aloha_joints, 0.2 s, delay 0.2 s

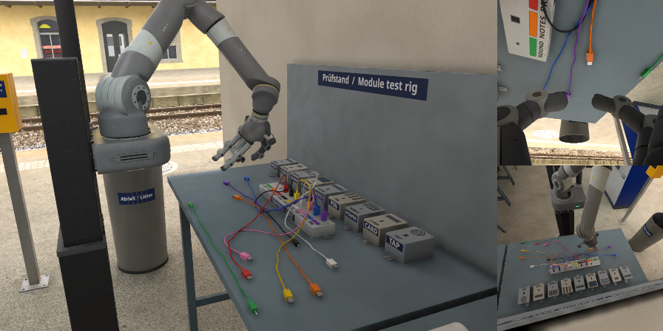R joints -42 40 -42 120 -99 -66 -39, 483 152 159, -12 36 -92, -97 -23 4, 30, tips 0 -28 158, 30 122 159, 0 25 160, -30 123 159. Torso joints 908. Base. Camera -35 -1163 554, 35 89 -28, 93 -38 -3
[-0.734, 0.703, -0.735, 2.089, -1.731, -1.153, -0.673, 0.20, 0.000, -0.028, 0.158, 0.030, 0.122, 0.159, 0.000, 0.025, 0.160, -0.030, 0.123, 0.159, 0.908, 0.000, 0.000, 0.000]

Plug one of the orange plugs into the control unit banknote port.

[-0.437, 0.948, -0.505, 1.954, -1.581, -1.400, -0.900, 0.20, 0.000, -0.028, 0.158, 0.030, 0.126, 0.156, 0.000, 0.026, 0.160, -0.030, 0.125, 0.157, 0.908, 0.000, 0.000, 0.000]
